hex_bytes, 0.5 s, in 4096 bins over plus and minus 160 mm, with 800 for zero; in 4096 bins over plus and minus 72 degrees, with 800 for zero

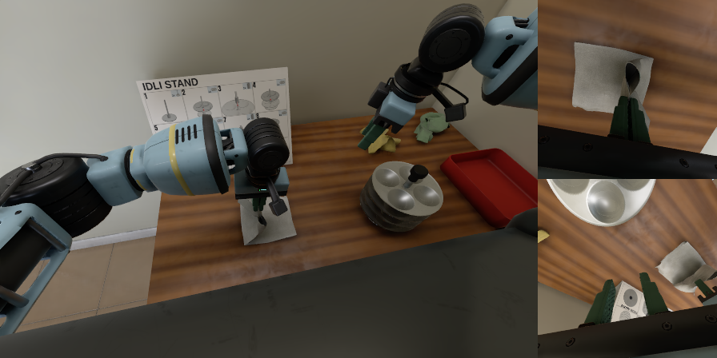R 221 326 358, -18 98 9, -44 0 -90, 36. L -27 464 261, -10 99 -1, -98 -10 -15, 2. Base. Camera 563, 0 80 60, 100 0 0

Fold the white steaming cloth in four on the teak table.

83E7947628218188ACAC88175779657967FB803F5B800800800
